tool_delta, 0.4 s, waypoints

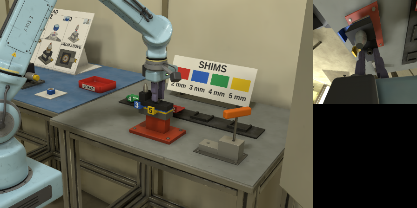R 7 398 1122, 1 100 0, 66 0 75, 18. Base. Camera 522, 1 35 94, 100 -2 0

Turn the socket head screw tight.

R497502499500500435499 B500500500
